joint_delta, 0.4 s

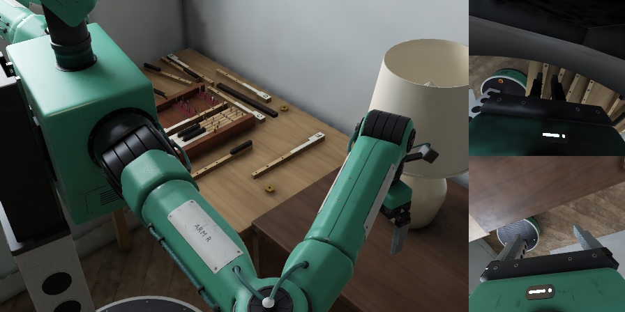R joints 20 88 -8 120 -85 102 -149, 415 -478 1058, 0 0 -100, 0 -100 0, 110. L joints 61 115 -97 99 -82 55 -96, 220 739 851, 1 0 -100, 97 22 1, 18. Torso joints 640. Base. Camera -146 -1037 1824, 36 71 -61, 87 -49 -5

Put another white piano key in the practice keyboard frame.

R499501500500501499500500 L496489485490499482489500 B500500500
